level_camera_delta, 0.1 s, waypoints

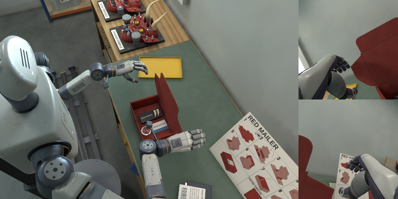R 192 959 426, 63 64 43, 73 -68 -5, 60, tips 15 9 125, 21 84 125, 4 85 125, -13 85 122, -27 87 109. L -41 986 765, 71 70 3, -67 70 -25, 59, tips 15 -10 124, 21 -84 125, 4 -84 125, -13 -85 122, -27 -87 109. Camera 1181, 0 84 54, 100 0 0

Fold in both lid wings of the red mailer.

R500500500500500500501t500500500i500500500m500500500r500500500l500500500 L499495508493491497501t500501500i500499500m500499500r500500500
